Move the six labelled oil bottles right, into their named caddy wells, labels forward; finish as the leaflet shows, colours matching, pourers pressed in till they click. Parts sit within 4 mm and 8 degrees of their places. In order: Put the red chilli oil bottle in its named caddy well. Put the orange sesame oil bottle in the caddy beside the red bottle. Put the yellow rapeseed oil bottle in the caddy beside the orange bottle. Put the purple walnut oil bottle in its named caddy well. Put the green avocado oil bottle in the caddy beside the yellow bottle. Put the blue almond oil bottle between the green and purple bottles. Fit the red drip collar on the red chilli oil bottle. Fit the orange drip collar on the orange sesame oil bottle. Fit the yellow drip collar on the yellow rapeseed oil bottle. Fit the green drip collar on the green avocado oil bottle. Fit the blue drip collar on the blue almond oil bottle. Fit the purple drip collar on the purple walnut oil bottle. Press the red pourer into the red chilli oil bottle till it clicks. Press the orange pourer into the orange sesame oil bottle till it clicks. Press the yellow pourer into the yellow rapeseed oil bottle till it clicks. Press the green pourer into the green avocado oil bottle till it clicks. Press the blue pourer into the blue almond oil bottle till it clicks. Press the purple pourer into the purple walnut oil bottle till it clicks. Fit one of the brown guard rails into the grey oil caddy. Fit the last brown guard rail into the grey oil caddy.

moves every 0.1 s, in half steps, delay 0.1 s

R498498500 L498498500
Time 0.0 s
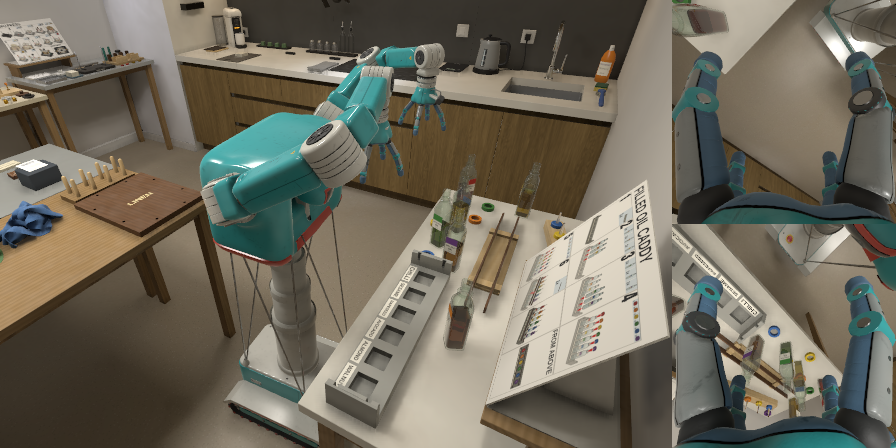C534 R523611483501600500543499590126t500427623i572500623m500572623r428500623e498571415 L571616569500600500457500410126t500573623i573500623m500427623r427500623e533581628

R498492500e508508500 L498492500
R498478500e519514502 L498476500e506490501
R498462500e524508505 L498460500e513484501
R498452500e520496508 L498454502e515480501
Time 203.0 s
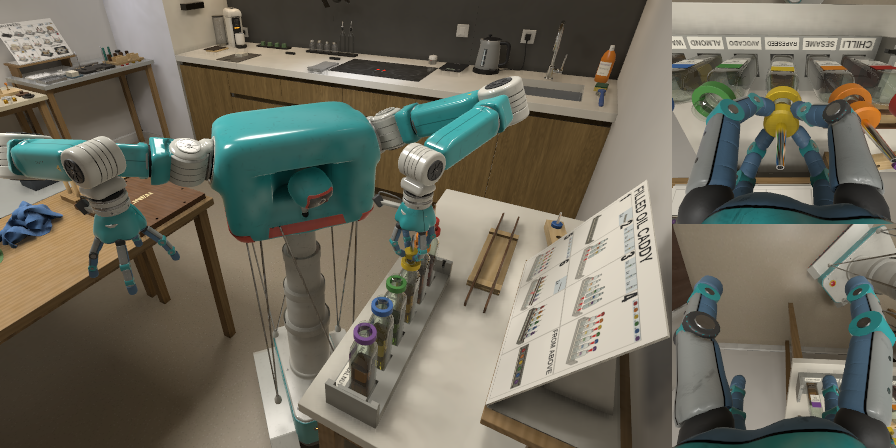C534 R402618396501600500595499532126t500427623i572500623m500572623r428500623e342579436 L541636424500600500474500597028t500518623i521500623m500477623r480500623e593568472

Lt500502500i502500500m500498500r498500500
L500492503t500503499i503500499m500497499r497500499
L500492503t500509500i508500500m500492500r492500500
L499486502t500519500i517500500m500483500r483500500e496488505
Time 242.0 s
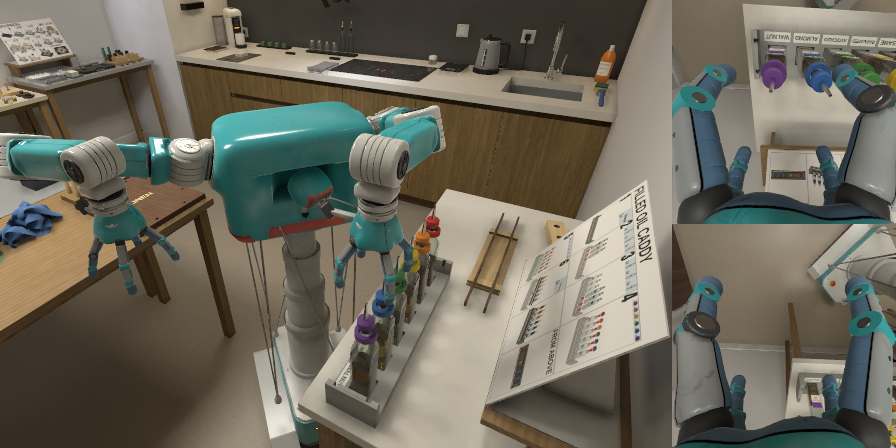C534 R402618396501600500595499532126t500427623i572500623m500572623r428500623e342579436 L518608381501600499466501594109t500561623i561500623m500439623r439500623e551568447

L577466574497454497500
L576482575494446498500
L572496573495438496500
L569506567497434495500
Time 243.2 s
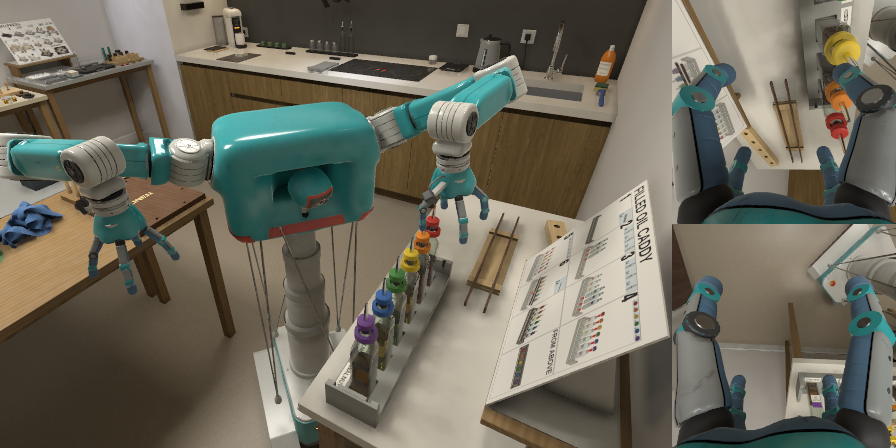C534 R402618396501600500595499532126t500427623i572500623m500572623r428500623e342579435 L562613422517599503403517481110t500562623i561500623m500439623r439500623e594559482

L561538552504428493500e529512537
L561540552504428493500e529514537
L561540552506430492500
L561540552508430494500
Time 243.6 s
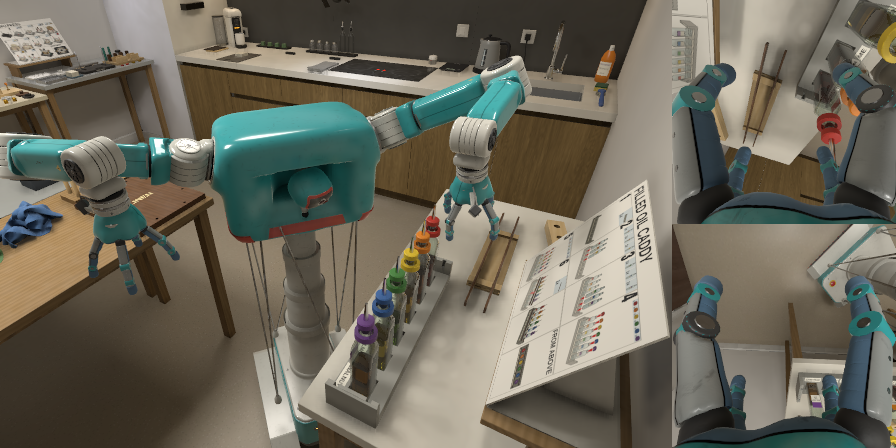C534 R402618396501600500595499532126t500427623i572500623m500572623r428500623e342579436 L576623433517597515427523435110t500562623i561500623m500439623r439500623e601562490

L562538551507428495500
L565536551507428495500
L565534551508430496500
L566536549508430496500
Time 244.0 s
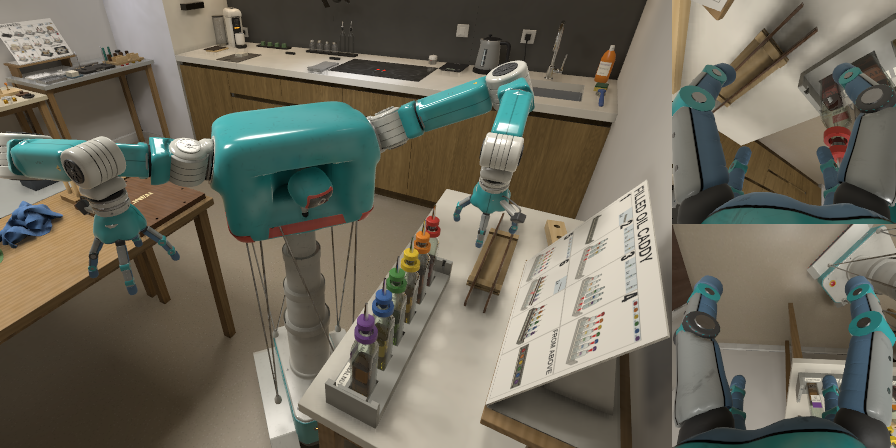C534 R402618396501600500595499532126t500427623i572500623m500572623r428500623e342579436 L590631444508596528471529409110t500562623i561500623m500439623r439500623e607567499

L567536547508430499500e517518542
L567536547507430501500
L567536547507430501500
L568540546509432502500
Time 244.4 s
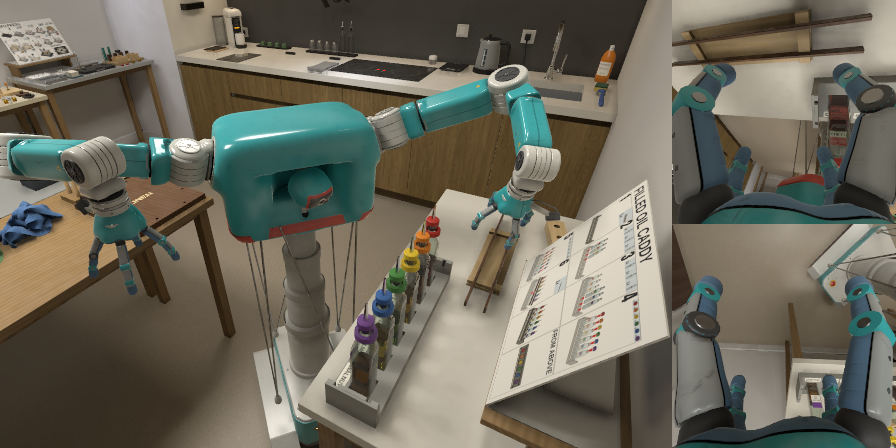C534 R402618396501600500595499532126t500427623i572500623m500572623r428500623e342579436 L604640455492594534521535409110t500562623i561500623m500439623r439500623e610572508

L571544546507434504500
L574548545506436502500
L577552548505440504500
L580558550505450504500
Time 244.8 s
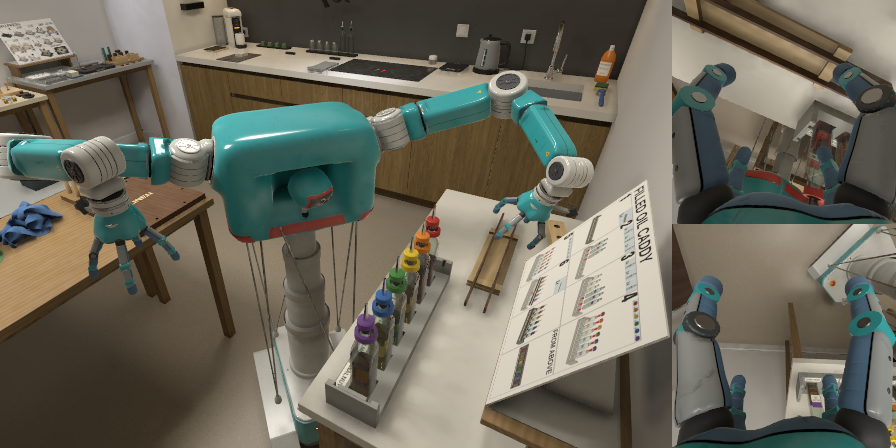C534 R402618396501600500595499532126t500427623i572500623m500572623r428500623e342579436 L619650465473591530561540432110t500562623i561500623m500439623r439500623e613578515

L583562550503458503500
L578560546502470501500
L569554542502482501500e506530477
L550542531500490500500
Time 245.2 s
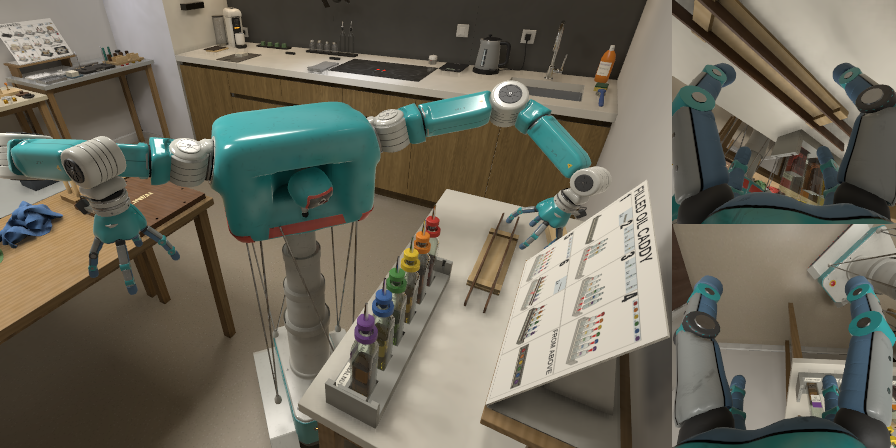C534 R402618396501600499595499532126t500427623i572500623m500572623r428500623e342579436 L636664475463590523576544452110t500562623i561500623m500439623r439500623e615585513

L532526518
L515512510
L505502504
L500498500500500500500
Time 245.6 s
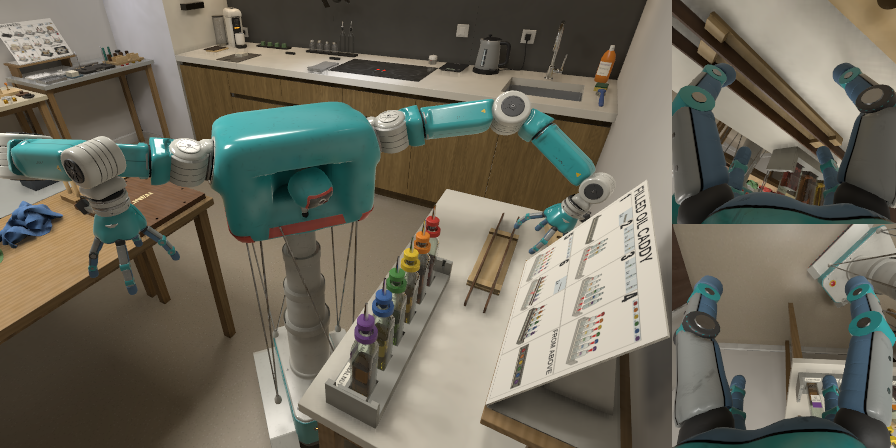C534 R402618396501600499595499532126t500427623i572500623m500572623r428500623e342579436 L643669479462590522578544455110t500562623i561500623m500439623r439500623e615587511

hold
L500496503
B494500499
L499498502 B480500499
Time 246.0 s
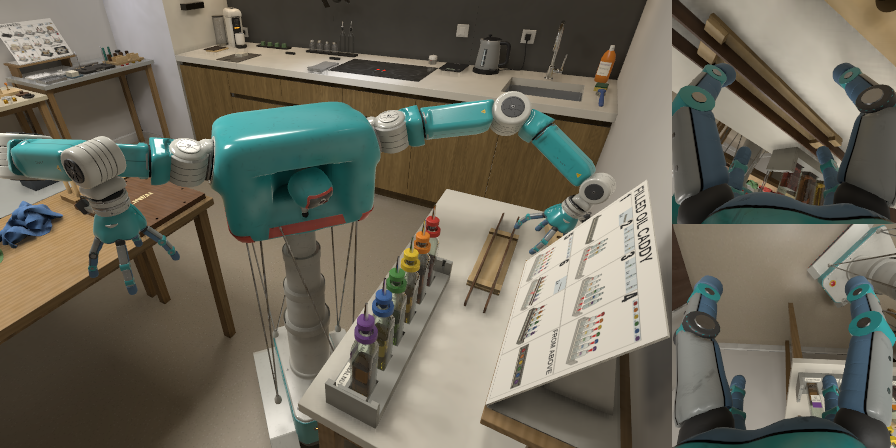C534 R402618396501600500595499532126t500427623i572500623m500572623r428500623e342579437 L643669479462590522578544455110t500562623i561500623m500439623r439500623e615587512

B466500500
B460500500
B464500500
B476500500
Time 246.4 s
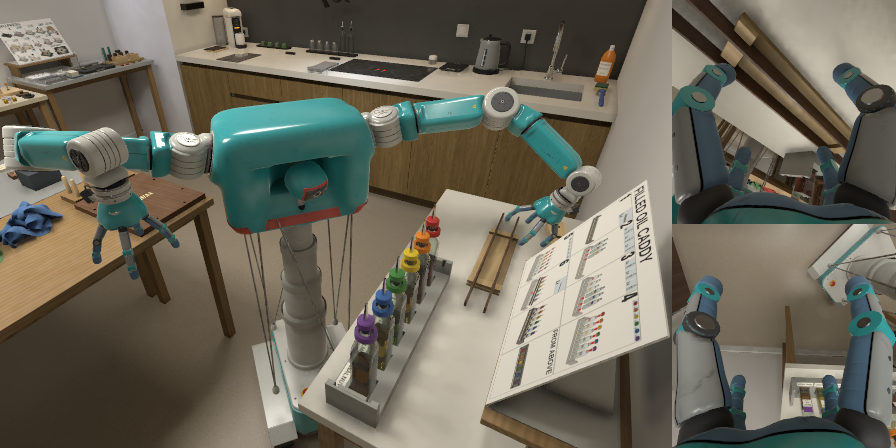C534 R397617411501600499595499532126t500427623i572500623m500572623r428500623e337579451 L638669494463590522578543454110t500562623i561500623m500439623r439500623e610587526

hold
R504500493
hold
hold
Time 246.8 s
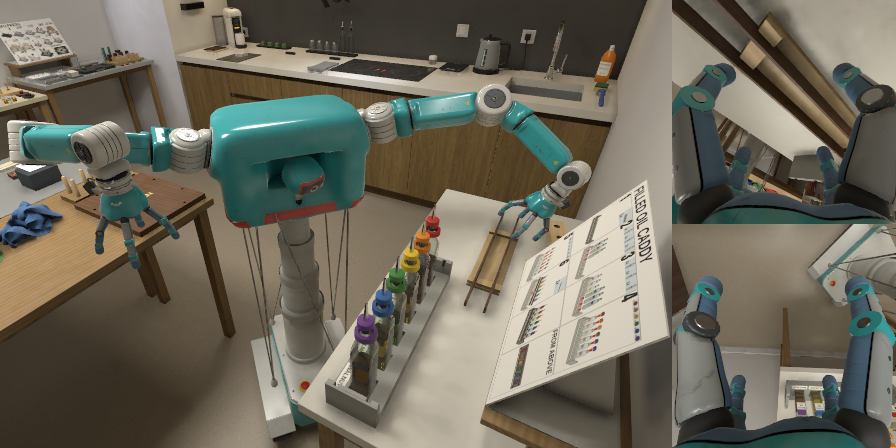C534 R397618413501600500595499532126t500427623i572500623m500572623r428500623e337579453 L637669496462590522578544455110t500562623i561500623m500439623r439500623e609587529

hold
hold
hold
hold
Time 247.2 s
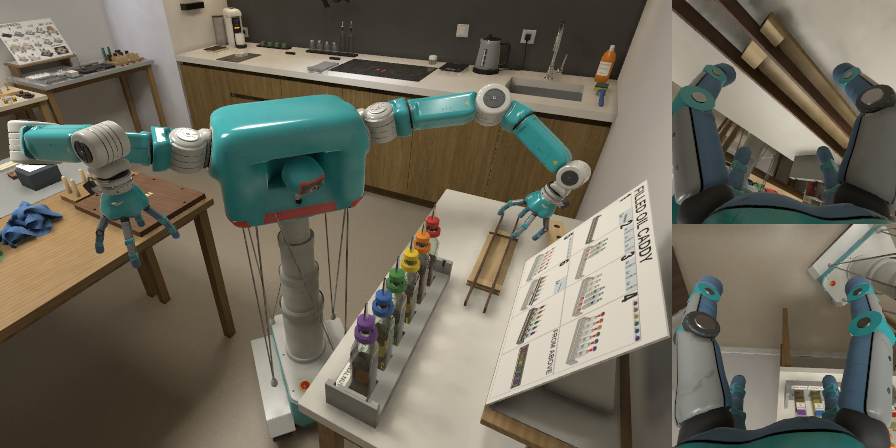C534 R397618414501600500595499532126t500427623i572500623m500572623r428500623e336579453 L637669497462590522578544455110t500562623i561500623m500439623r439500623e609587529

hold
L499486502
L497472503
L491458514
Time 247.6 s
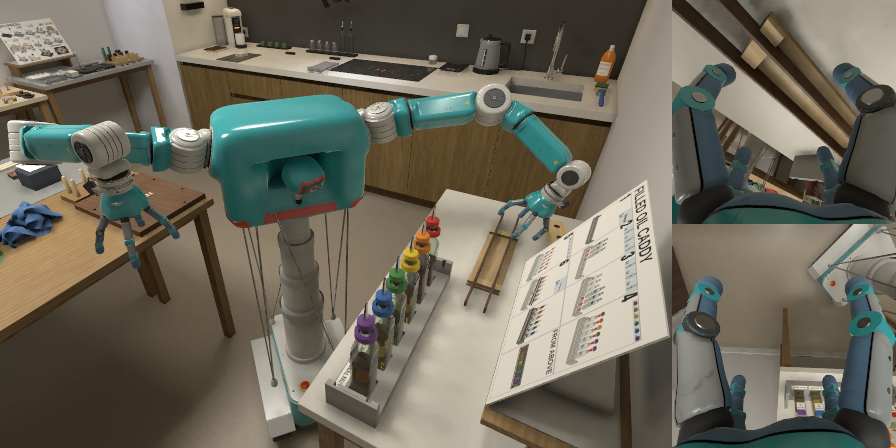C534 R397618414501600500595499532126t500427623i572500623m500572623r428500623e337579453 L637667497462590522578544455110t500562623i561500623m500439623r439500623e609586530

L484454526
L478474533
L476504535
L488536518
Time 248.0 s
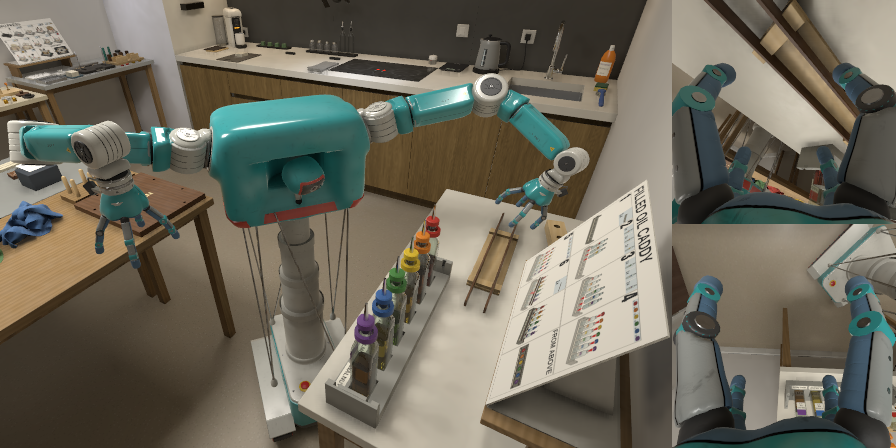C534 R397618414501600500595499532126t500427623i572500623m500572623r428500623e337579453 L633661502463590522578543455110t500562623i561500623m500439623r439500623e608582540

L501558498
L516566477
L522562467
L520544470
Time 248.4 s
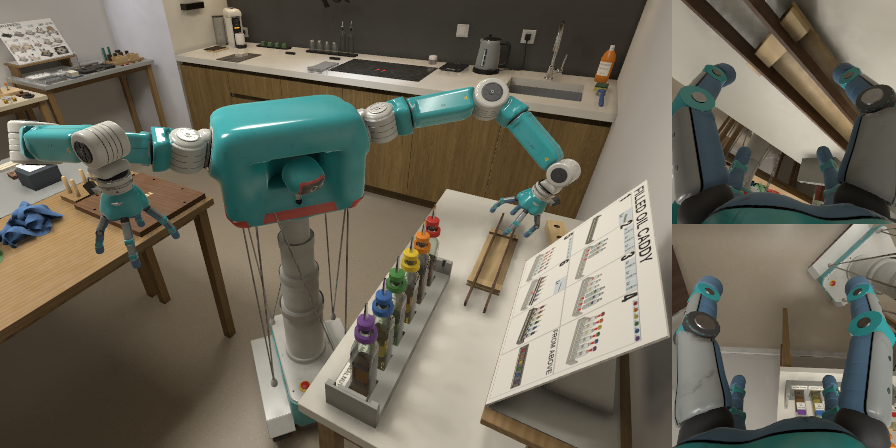C534 R397618414501600499595499532126t500427623i572500623m500572623r428500623e337579453 L634674500462590522578544455110t500562623i561500623m500439623r439500623e610589530

L512526482
L505510491
L501500498
hold
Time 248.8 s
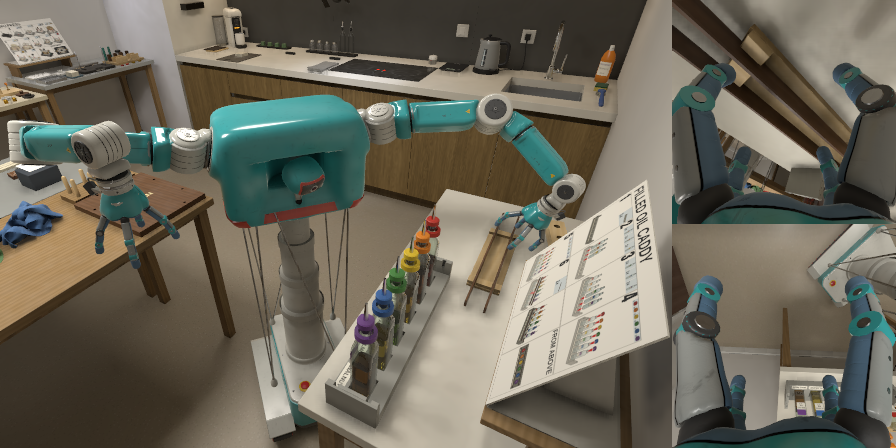C534 R397618414501600499595499532126t500427623i572500623m500572623r428500623e337579453 L637679497462590522578544455110t500562623i561500623m500439623r439500623e610593525

hold
Lt500492500i501500501m500508500r499500501
Lt500477502i511500497m500515501r489500497
Lt500481503i511500497r489500497
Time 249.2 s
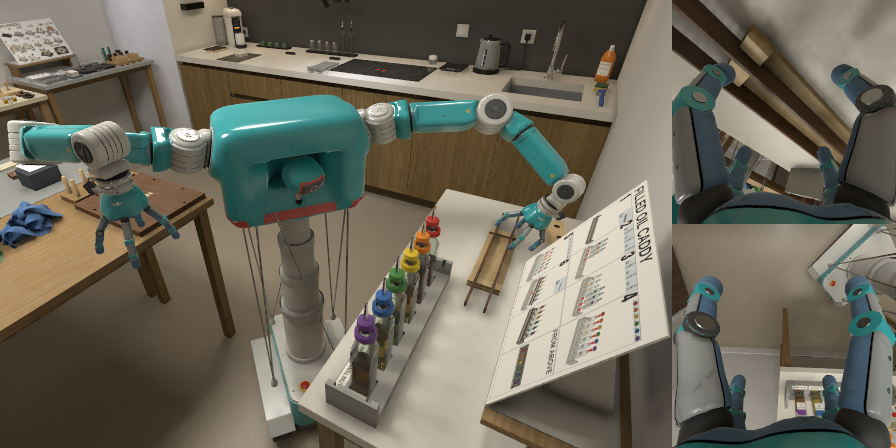C534 R397618414501600500595499532126t500427623i572500623m500572623r428500623e337579453 L637679497462590522578544455096t500554624i564500624m500445623r436500624e610593526

Lt500487503i511500496m500514500r489500496
Lt500487502i508500498m500514500r492500498
Lt500485501m500512500
Lt500484500i504500499r496500499
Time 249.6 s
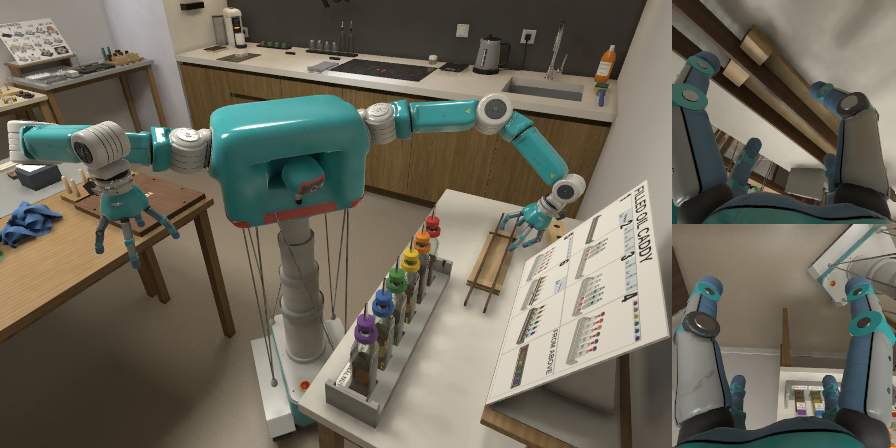C534 R397618414501600500595499532126t500427623i572500623m500572623r428500623e337579453 L637679497462590522578544455060t500534627i576500620m500461624r424500620e610593526

Lt500483498i505500498r495500498
Lt500483497i505500498r495500498
Lt500483496
Lt500484495i504500499r496500499
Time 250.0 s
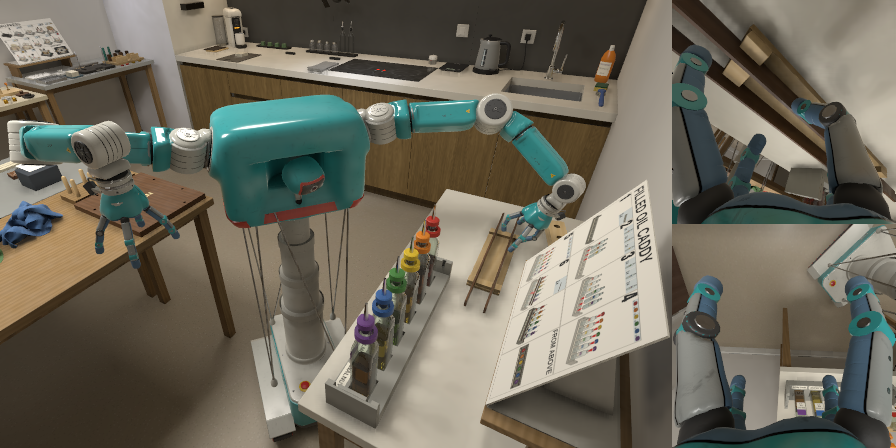C534 R397618414501600500595499532126t500427623i572500623m500572623r428500623e337579453 L637679497462590522578544455036t500514625i580500618m500464624r419500618e610593526

Lt500488496i503500499r496500499
L499500502i503500499r497500499
L500506500i502500499
L501512498500502500500
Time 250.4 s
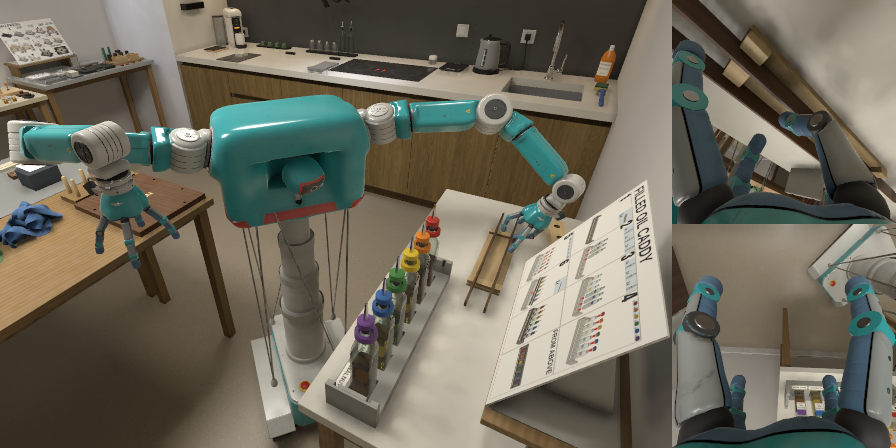C534 R397618414501600500595499532126t500427623i572500623m500572623r428500623e337579453 L637680497462590522578544455025t500502621i584500617m500464624r415500617e610593525

L501522498
L500532500
L500528500
L500518500
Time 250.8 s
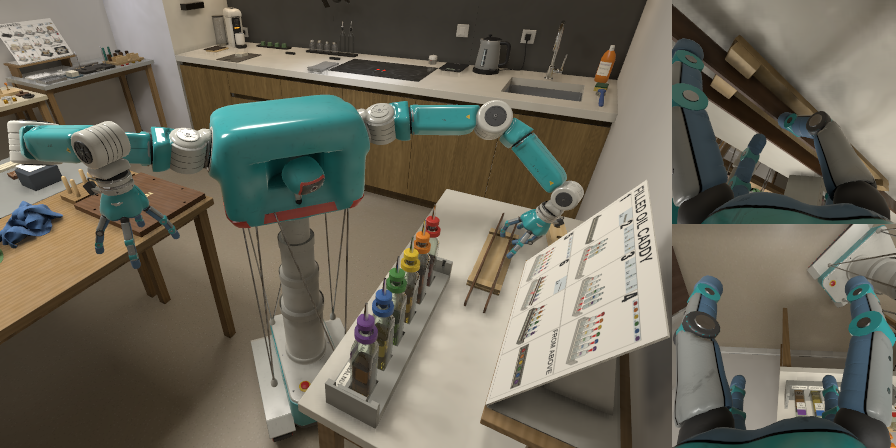C534 R397618414501600500595499532126t500427623i572500623m500572623r428500623e337579453 L637686496462590523577544454024t500502621i585500617m500464624r415500617e610598523

L497510503
L493508505
hold
L497500503
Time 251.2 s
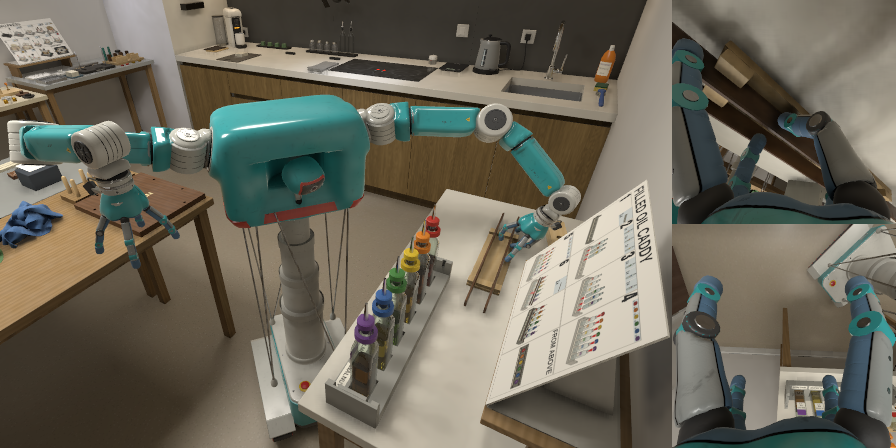C534 R397618414501600500595499532126t500427623i572500623m500572623r428500623e337579453 L636688497463590522577544454024t500502621i585500617m500464624r415500617e610598523

hold
hold
hold
Lm500506502
hold
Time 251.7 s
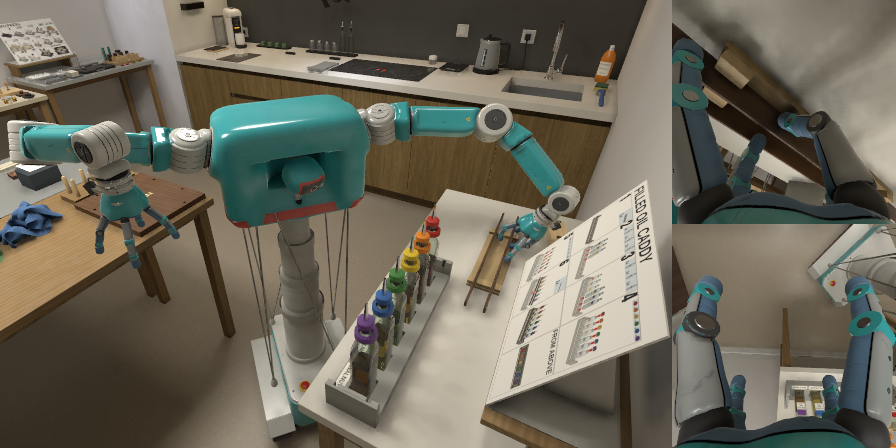C534 R397618414501600500595499532126t500427623i572500623m500572623r428500623e337579453 L636688497463590523577544454024t500502621i585500617m500465624r415500617e610598523

Lm500506502
Lm500506502
Lm500506501
Lm500506501
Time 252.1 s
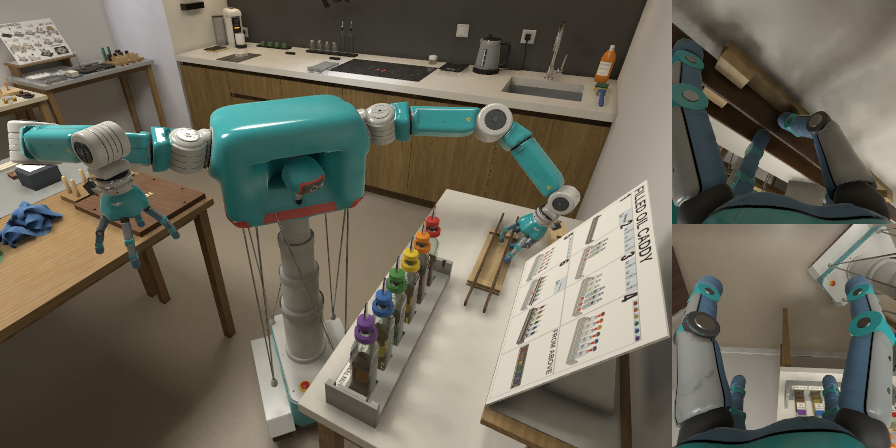C534 R397618414501600500595499532126t500427623i572500623m500572623r428500623e337579453 L636688497463590523577544454017t500502621i585500617m500472627r415500617e610598523

Lm500508500
Lm500508500
Lm500509499
Lm500510498
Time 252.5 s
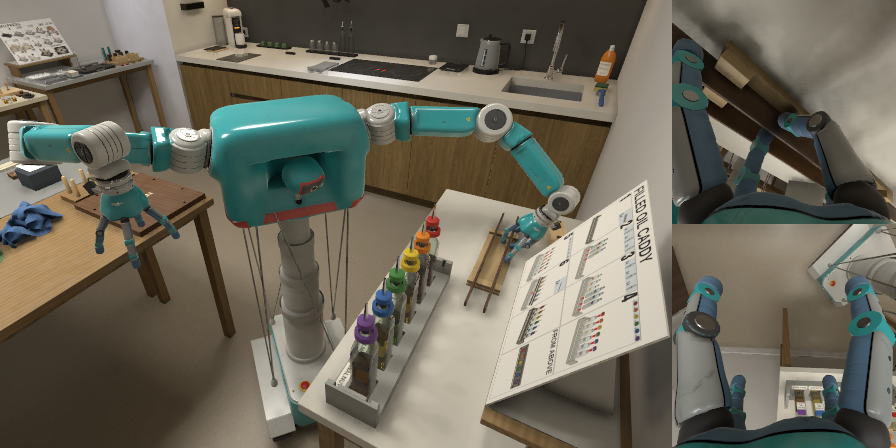C534 R397618414501600500595499532126t500427623i572500623m500572623r428500623e337579453 L636688497463590523577544454008t500502621i585500617m500480627r415500617e610598523

Lm500511497
Lm500510497
L500496500m500511496
L500488500m500512495r499500499
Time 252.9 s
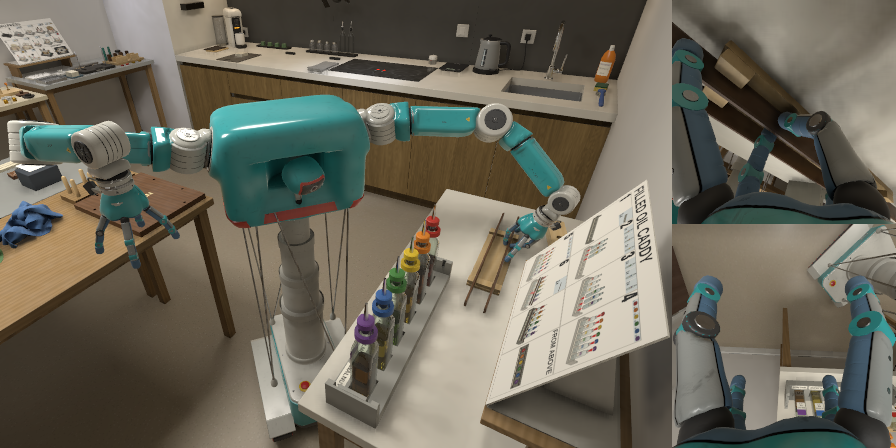C534 R397618414501600500595499532126t500427623i572500623m500572623r428500623e337579453 L636688497463590523577544454003t500502621i585500617m500486626r415500617e610598523

L499478502t500500499i501500500
L499458502t500501499
L494440498r499500499
L476428488
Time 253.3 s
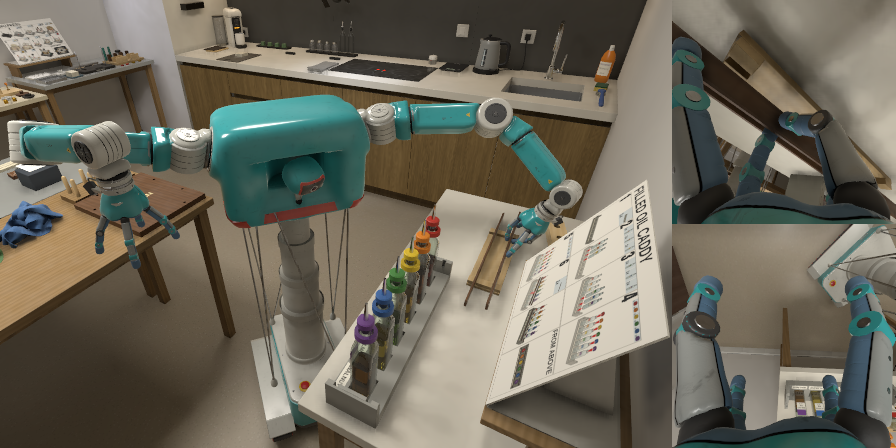C534 R397618414501600500595499532126t500427623i572500623m500572623r428500623e337579453 L636680496463590522577543454003t500504620i586500617m500487626r415500616e610593526

L455420479
L432418463
L413424452500500503500
L401438441
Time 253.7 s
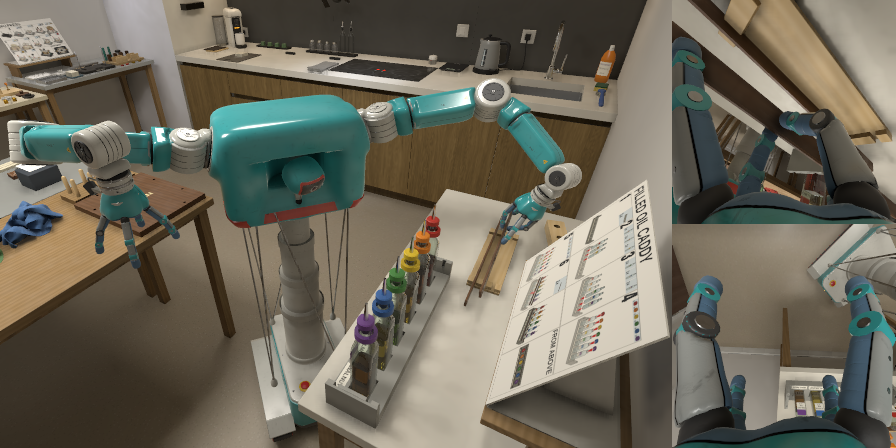C534 R397618414501600500595499532126t500427623i572500623m500572623r428500623e337579453 L622664488462590522577544454003t500504620i586500617m500487626r414500616e609583532

L397452436
L398470429502500504500
L399484422e490486440
L406496413
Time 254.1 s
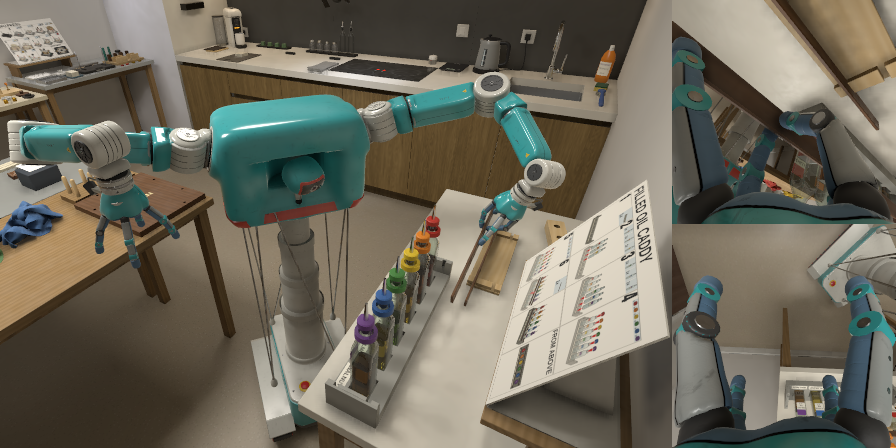C534 R397618414501600499595499532126t500427623i572500623m500572623r428500623e337579453 L600657473461589523577545454003t500504620i586500617m500487626r414500616e607579525

L414504403502498501500
L422512397
L426514395
L427518396499500502500
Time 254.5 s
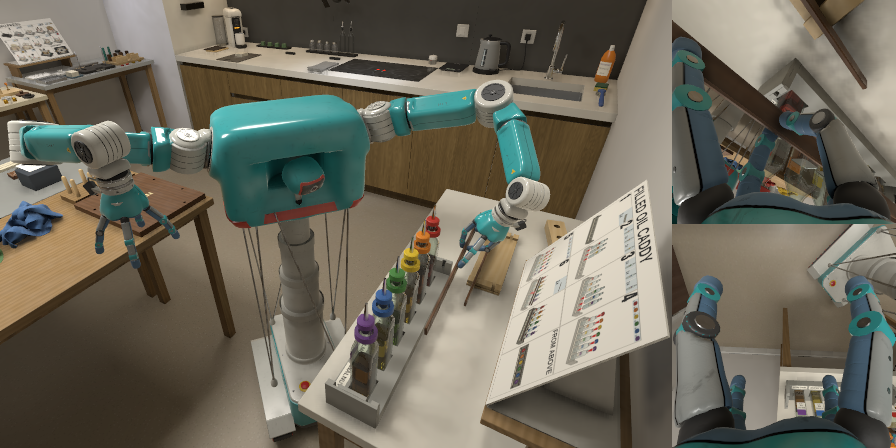C534 R397618414501600499595499532126t500427623i572500623m500572623r428500623e337579453 L582659450460589524577546456003t500504620i586500617m500487626r414500616e602581504

L428524399
L429526410
L430528427
L439526448
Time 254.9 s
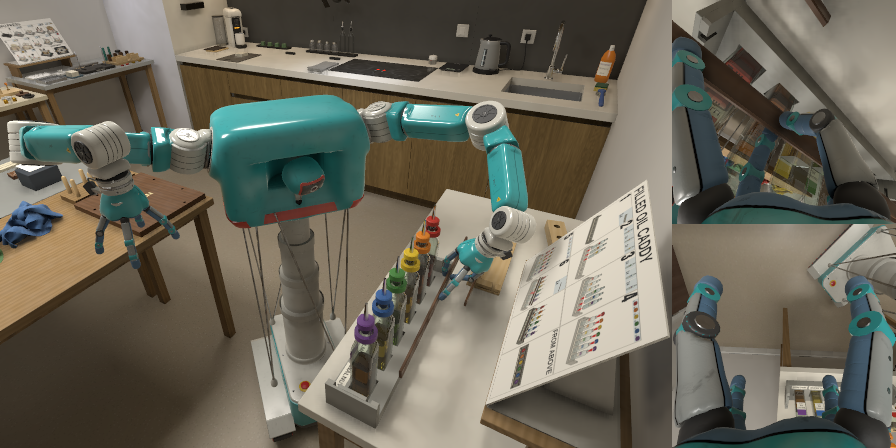C534 R397618414501600499595499532126t500427623i572500623m500572623r428500623e337579453 L566666431460588524576547455003t500504620i586500617m500487626r414500616e591589485

L450522467
L464514481
L476508491
hold
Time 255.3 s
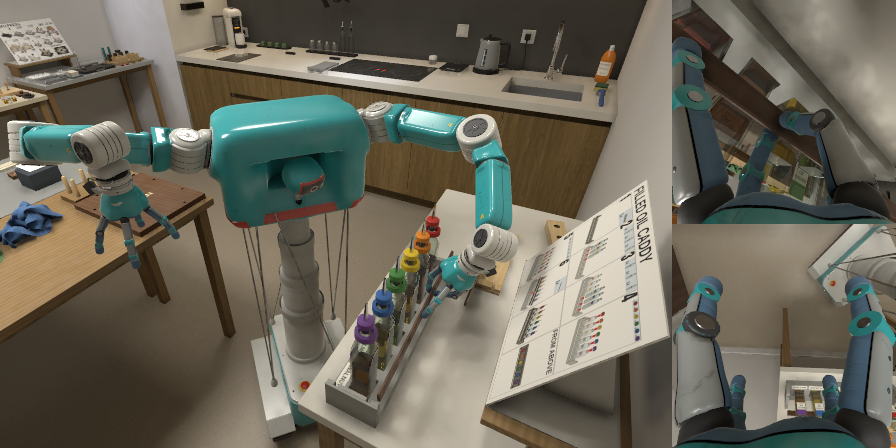C534 R397618414501600500595499532126t500427623i572500623m500572623r428500623e337579453 L558670425460588524576547455003t500504620i586500617m500487626r414500616e586592479

hold
hold
L497500503500500503500e497498497
L493502505
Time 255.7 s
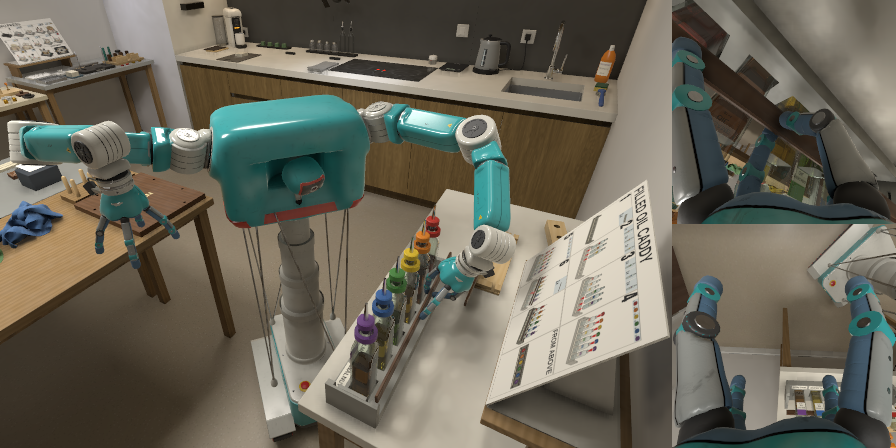C534 R397618414501600500595499532126t500427623i572500623m500572623r428500623e337579453 L558670425459588524576547456003t500504620i586500617m500487626r414500616e586592479

L489504507501500506500
L488506508502500507500
L488504508
L491502505500502503500
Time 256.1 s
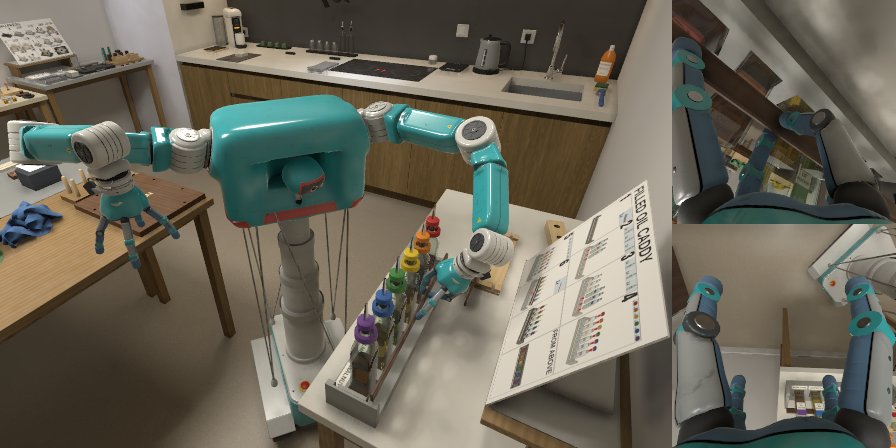C534 R397618414501600500595499532126t500427623i572500623m500572623r428500623e337579453 L555672427456586525574551456003t500504620i586500617m500487626r414500616e586593479

hold
hold
L500498503
hold
hold
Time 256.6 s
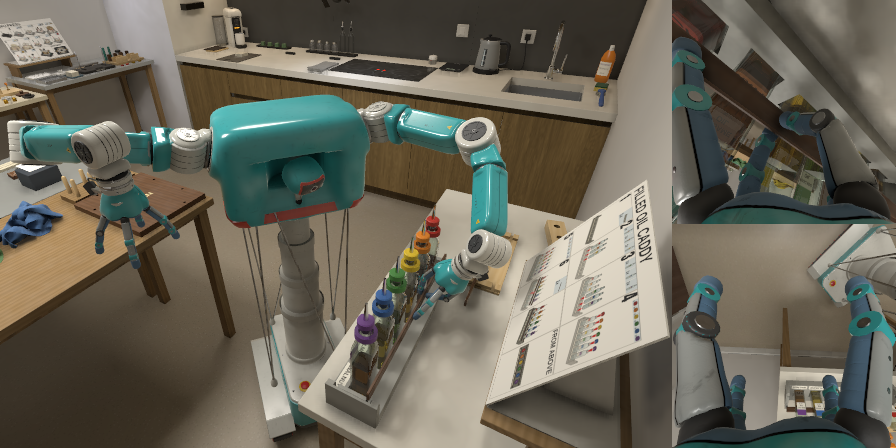C534 R397618414501600500595499532126t500427623i572500623m500572623r428500623e337579453 L555672427455586525573551455003t500504620i586500617m500487626r414500616e586594479

hold
L500498503
L499504502
L500510500
L500518500
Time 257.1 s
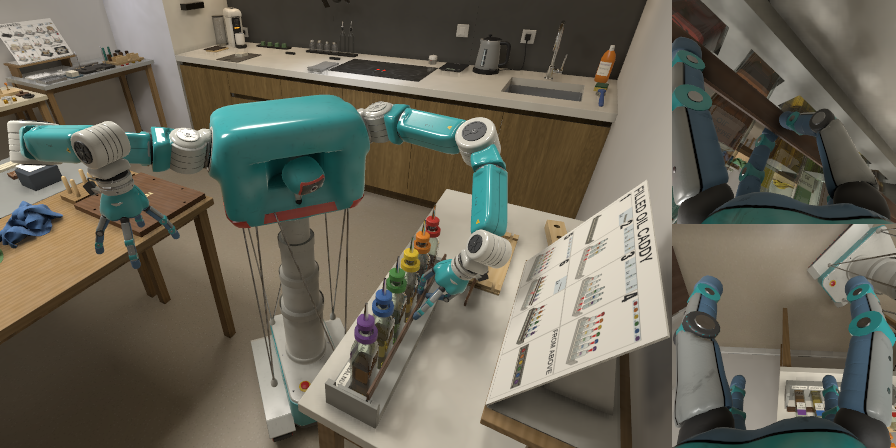C534 R397618414501600500595499532126t500427623i572500623m500572623r428500623e337579453 L555673427455586525573551455003t500504620i586500617m500487626r414500616e586595478

L499524502
L499522502
L499516502
hold
